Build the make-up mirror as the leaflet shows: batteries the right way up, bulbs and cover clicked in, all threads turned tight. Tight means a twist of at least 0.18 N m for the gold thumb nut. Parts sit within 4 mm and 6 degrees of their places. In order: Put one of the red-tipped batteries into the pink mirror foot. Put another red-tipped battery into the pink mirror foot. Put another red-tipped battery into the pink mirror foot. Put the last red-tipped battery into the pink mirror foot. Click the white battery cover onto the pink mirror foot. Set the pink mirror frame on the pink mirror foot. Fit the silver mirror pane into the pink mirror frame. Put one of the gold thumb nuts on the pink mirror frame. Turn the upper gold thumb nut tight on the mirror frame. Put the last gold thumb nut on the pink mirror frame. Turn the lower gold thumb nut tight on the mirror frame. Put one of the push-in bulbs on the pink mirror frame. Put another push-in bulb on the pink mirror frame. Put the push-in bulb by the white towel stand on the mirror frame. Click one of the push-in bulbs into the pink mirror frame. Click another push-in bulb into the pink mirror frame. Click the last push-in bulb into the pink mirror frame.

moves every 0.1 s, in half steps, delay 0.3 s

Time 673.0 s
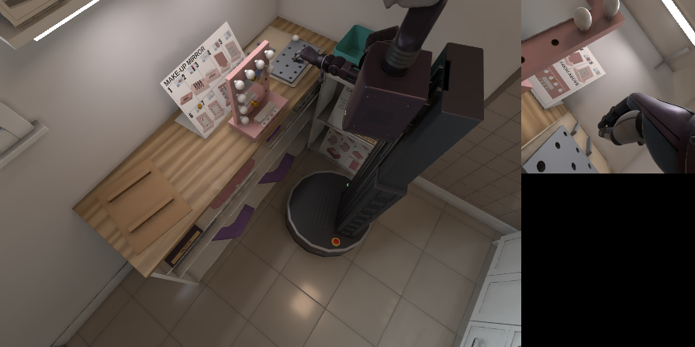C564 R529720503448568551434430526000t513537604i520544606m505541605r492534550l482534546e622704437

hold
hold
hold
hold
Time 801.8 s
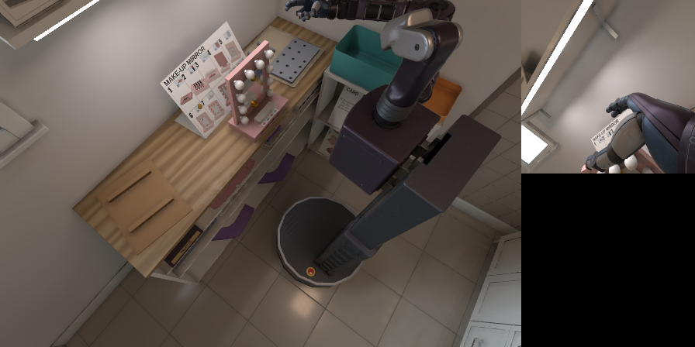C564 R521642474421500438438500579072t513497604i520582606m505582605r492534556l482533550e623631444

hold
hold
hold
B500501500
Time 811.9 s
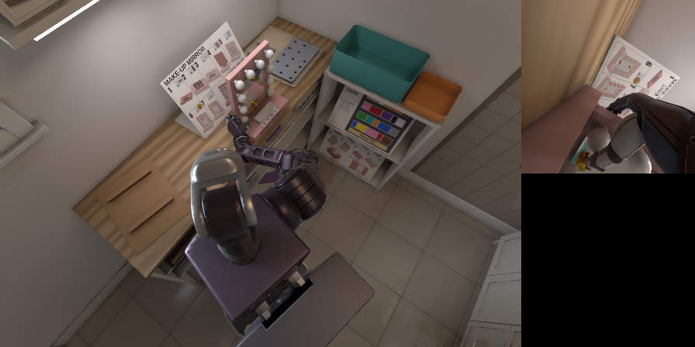C564 R466732430536525590408494538072t513497604i520581606m506582605r492534555l482533550e524692351

R500432500t500507500i500495500m500494500
R500440500t500505501i500499500m500498500
R498456498500500500500t501521500i499491500m500491499r500500499l500500499
R498476498t500504500i500496500m500495500r500500501l500500501
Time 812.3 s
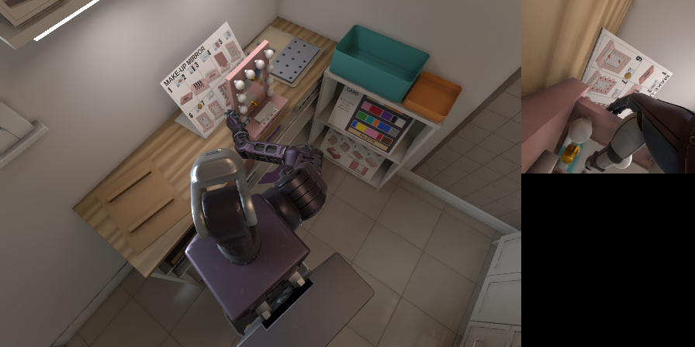C564 R466721430535525590408494538069t513499604i520580606m506580605r492534555l482533550e529688354

Rt499496499m500495500r500500501
Rt498511499i499495500m499493499r500500499l501500500
Rt500534495i499486500m499486498r500500497l501500498
Rt503549486i498478498m499480495
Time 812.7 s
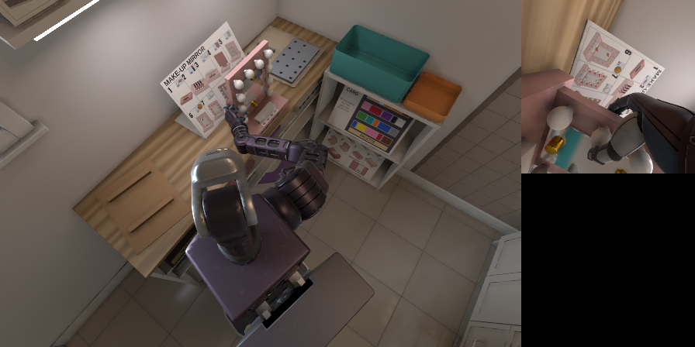C564 R466715430536525590408494538060t514503605i520575606m506575605r492534556l482533550e531686355

Ri499478498m500479495r500500498l500500498
Rt502545485i499476497m500476494r500500498l500500498
Rt500541488i499478497m500478495r500500498
Rt497500499i500497499m499497500r500500502l500499502
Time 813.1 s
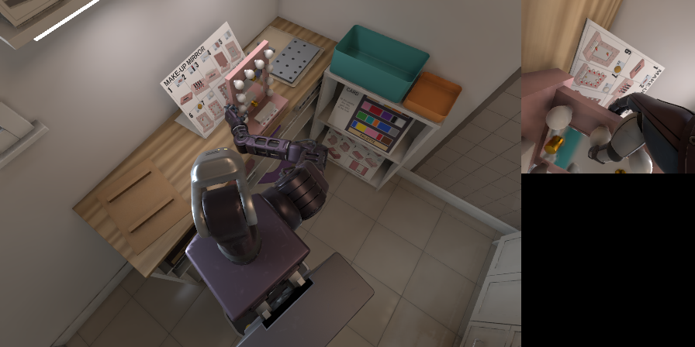C564 R466715430536525590408494539053t515508605i520574606m506574605r492534553l482533548e531686355

Rt496496499i500501500m499501500r500499503l500500503
Rt496489499i500509500m499509500l500500503
Rt496490499i500511500m500511500r500500502
Rt499493500i500507500m500507500
Rt501499500i500501500m500502500
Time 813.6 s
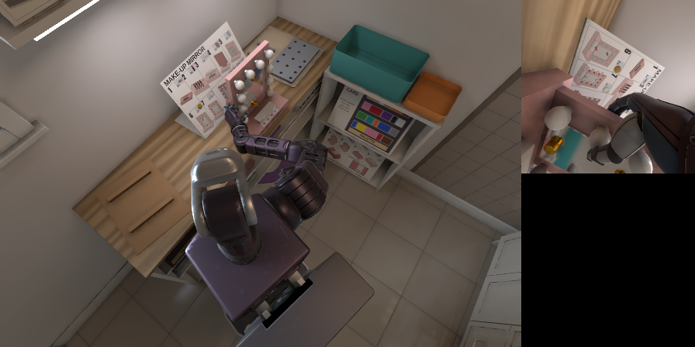C564 R466715430536525590408493538059t514503604i520574605m505574605r492533554l482533549e531686355

Rt501502501m500499500
hold
hold
hold
hold
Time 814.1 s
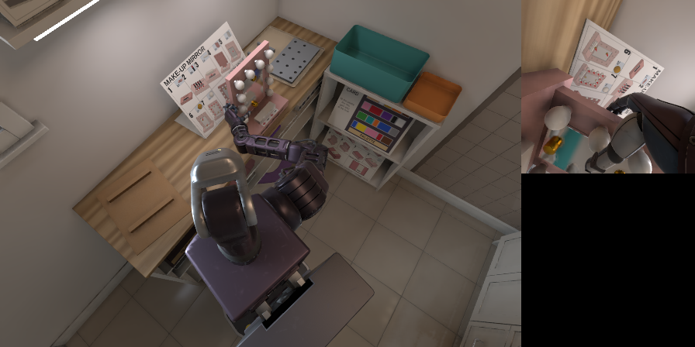C564 R466715430535525590408494538073t512497605i520582605m505582605r492533555l482533550e531686355

R500494498
R500476498
R498456498
R498438498
R498432498t501505500i500495500m500494500
R498440500t501511500i500489500m500489500
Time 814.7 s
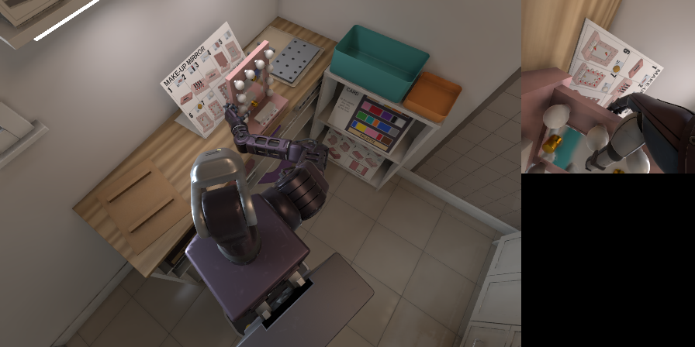C564 R466712430535525590408494538073t512497605i520582606m505582605r492533555l482533550e532684357

R500456500m500494500
R500476498t500510500i499496500m500495499r500500499l500500499
R498490498t500526497i499489500m500488498r500500498l500500498
Rt500543490i498480498m500480496r500500497l501500498
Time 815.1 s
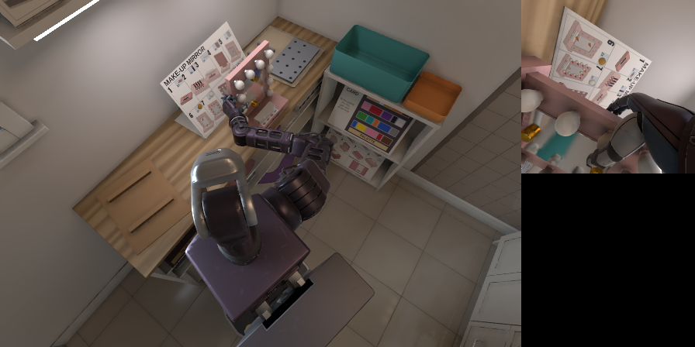C564 R466699430535525590408494538058t513504605i520574606m505574605r492533555l482533550e535680359

Rt500545487i498477497m500478495l501500498
Rt499545485i498475495m499475493r500500498l501500498
Rt497540488i498478497m499478495r500500498l500500498
Rt495500499i500499500m500498500r500500502l500500502
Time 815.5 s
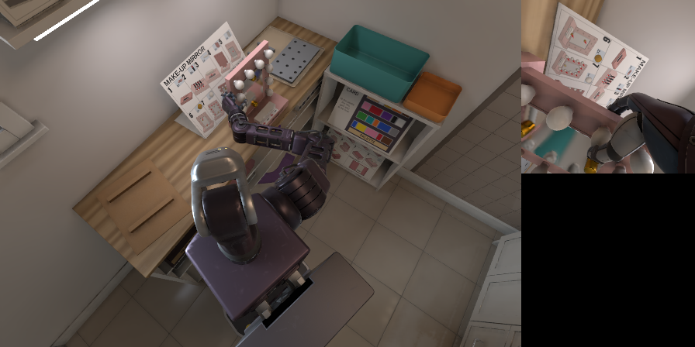C564 R466698430536525590408494538052t517508605i520572605m505573605r492533553l482533548e534680360

Rt494501499i500499500
Rt494502499
Rt493498499i500505500m500505500r500500501l500500501
Rt494493500i500511500m500511500r500500501l500500501
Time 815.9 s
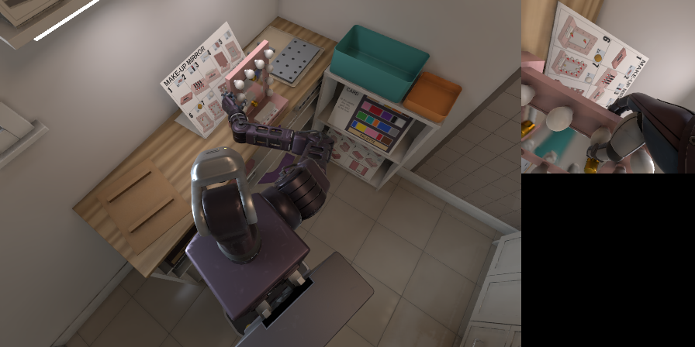C564 R466698430536525590408493538055t517505605i520572605m505572605r492533553l482533548e534680360

Rt495492500i500511500m500512500
Rt500495500i500505500m500505500
Rt503499500i500499500
Rm500498500
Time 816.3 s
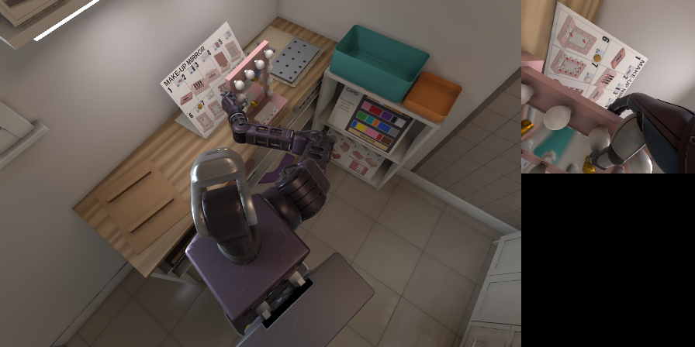C564 R466697430536525590408493538069t510499604i520580606m506580605r492533555l482533550e535680360

hold
Rt501501500
R500496498
R500478498506500495500
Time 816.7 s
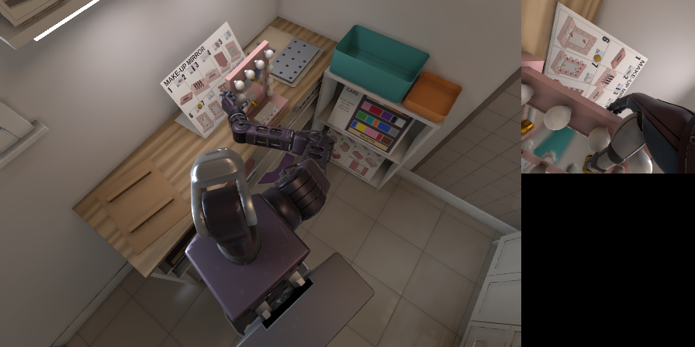C564 R466698430536525590408494538073t512496604i520581606m506582605r492533555l482533550e535680360

R498458498515500489500
R498444498521500484500
R498438496524500482500t500506500i500495500m500494500e501482514
R498446498521500486500i500489500m500489500e503482512
R498460498515500489500t500506500m500494500
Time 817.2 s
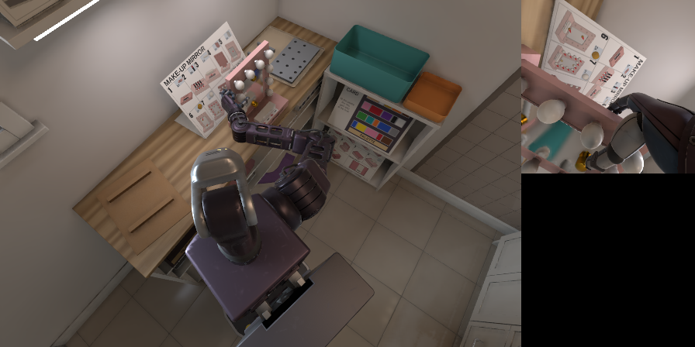C564 R466692430536517592407496538072t513497604i520581605m506582605r492533555l482533550e535678361

R498478498509500493500t500506500i500496500m500495500
Rt499507501m500498500
Rt499522499i499492500m500491499r500501499l500500499
Rt500538493i498482498m499483496r500500498l500500498
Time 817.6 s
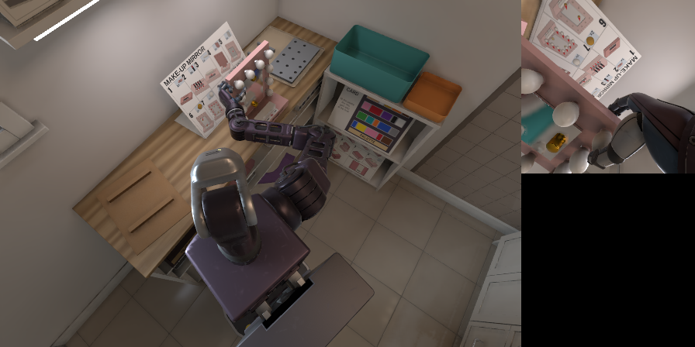C564 R466681430537501593407500537059t514502604i520573605m506574605r492533555l482533550e535675363

Rt502548485i498475496m499476493r500500497
Rt500544487i498477497m499478494l501500498
Rt499540489i498479497r500500498l501500498
Rt496501500i500498500m500498500r499501503l500500502
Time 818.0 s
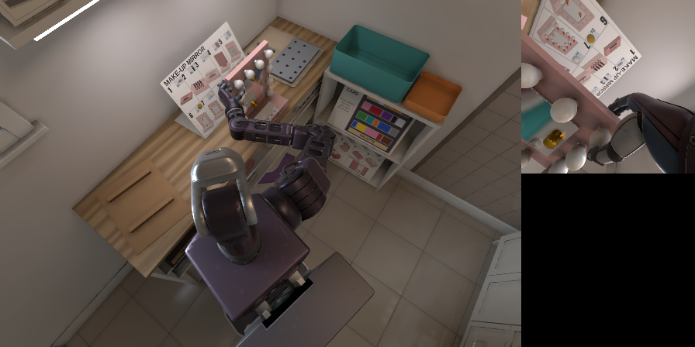C564 R466681430538500593407501538053t515506605i520572605m505572605r492534554l482533549e535676363

R500494496t495501499l500500501
Rt494503499l500500502
Ri500497500r500500501l500500501
Rt494507500i499496500m500497500
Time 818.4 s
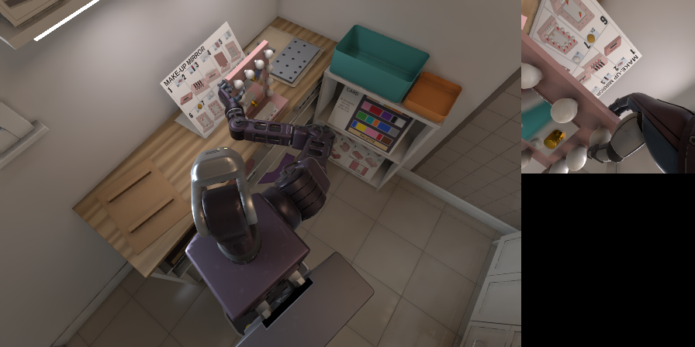C564 R466681430538500593407501538055t516505605i520572605m505572605r492534553l482533548e535676363

Rt495508500
Rt496509500m500496500
Ri499495500
Rt496502501i499503501m500504500
Rt496497501i499508501m500509500
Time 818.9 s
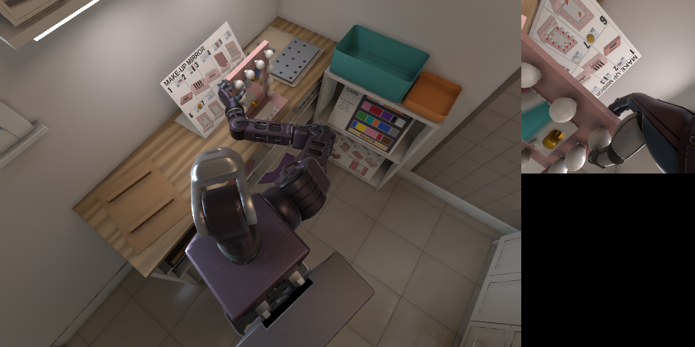C564 R466681430537500593407501537056t512504604i520573605m506572606r491534555l482533550e535675363

Rt497496500i499509500m500510499
R498500498t499496500i500506499m500506499
Rt503496500i501502500m500502500
Ri501500500
Rt503498500m500499500
